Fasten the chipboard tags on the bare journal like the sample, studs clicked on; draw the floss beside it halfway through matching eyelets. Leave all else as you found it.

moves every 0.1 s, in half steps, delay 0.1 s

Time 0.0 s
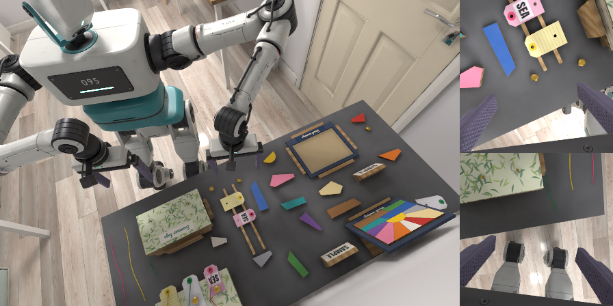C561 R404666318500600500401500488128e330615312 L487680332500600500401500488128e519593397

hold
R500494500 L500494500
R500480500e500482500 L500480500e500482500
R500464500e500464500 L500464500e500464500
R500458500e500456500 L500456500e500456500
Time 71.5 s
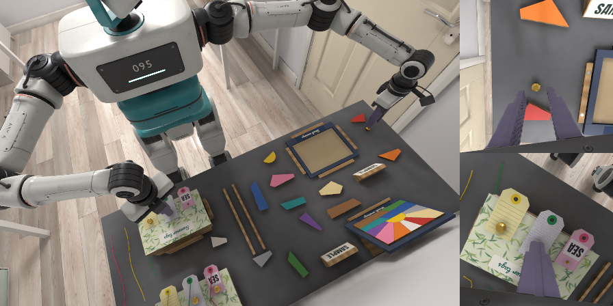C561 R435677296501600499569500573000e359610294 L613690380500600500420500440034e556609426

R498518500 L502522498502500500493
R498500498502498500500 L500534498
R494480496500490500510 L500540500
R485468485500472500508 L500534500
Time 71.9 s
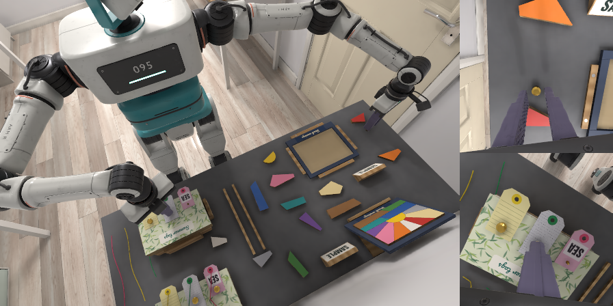C561 R434676296500600500567500574000e359610293 L614696380500600501420500440027e556611425

R476470476500452500509 L500524500
R466488466500434500500 L500516500
R461500459500422500506 L500510500500502498473
R459504457500418500500
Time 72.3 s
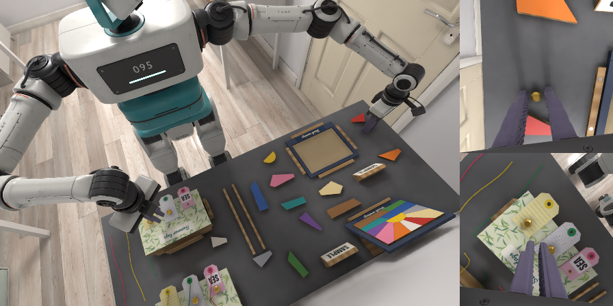C561 R427672288500600500525500597012e352608294 L614701380500600501420501440027e556613423

R459506459500416500504 L500504498500500500500
R459506457500416500500
R459506457500416500503 L504504502
R459504459500416500500 L502504502
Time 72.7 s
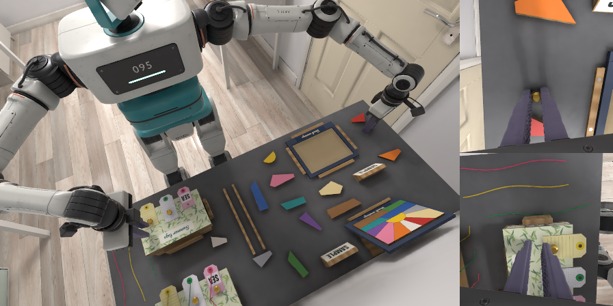C561 R418673279500600500463500593019e345608296 L614701379500600500420500440015e556613423

R459506459500416500500
R459508457498416500500e475494508
R459514457498416500500
R459522457500416500500
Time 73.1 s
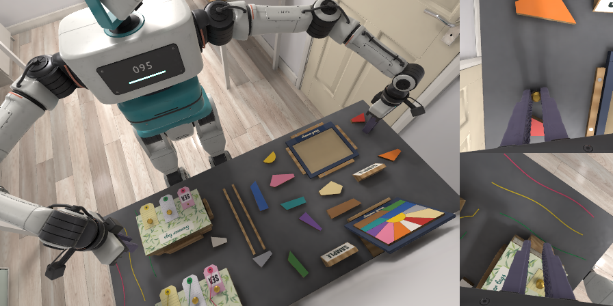C561 R410674271501600500419501559019e340608298 L614701379500600500420500440015e556613423

R459532457500416500500
R459540459498414500500
R459542457498416500500
R461540459498418500500
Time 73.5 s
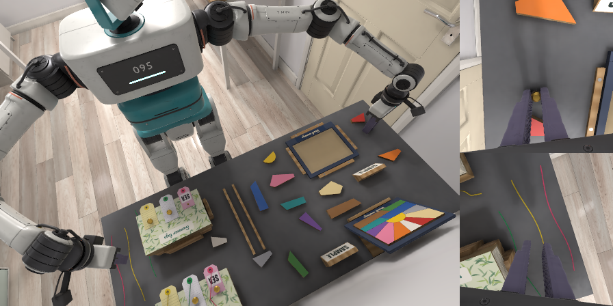C561 R399683260501600500400501491019e335611300 L614701379500600500420500440015e556613423

R462536461498424500500
R472528472500442502500
R481518481500462502500
R493508491498480500500
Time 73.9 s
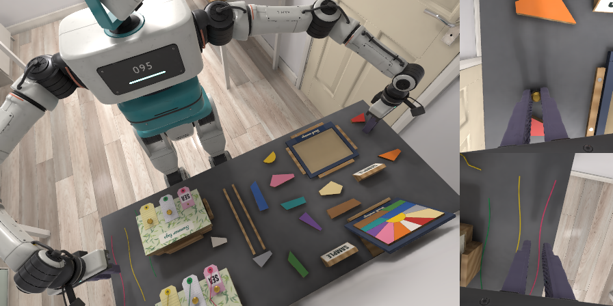C561 R393689254500600501414501448019e335613300 L614701379500600500420500440015e556613423

R498502498
hold
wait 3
R502500500
hold
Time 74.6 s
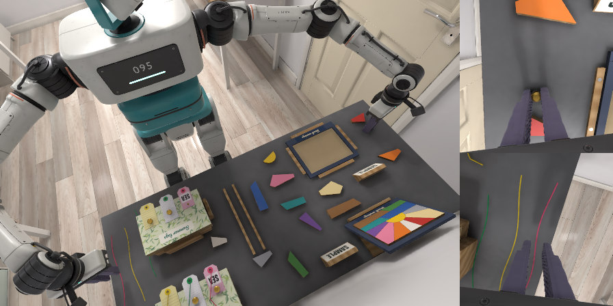C561 R393690253500600500416500446019e335613301 L614701379500600500420500440015e556613423

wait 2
L498492500
L492476497
L473452488
L449438479
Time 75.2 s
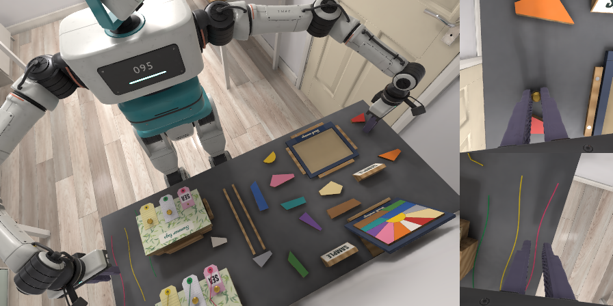C561 R393690253500600500416500446019e335613300 L612697379500600501420501440015e556611427

L426442467
L408456460
L395472453
L387482450
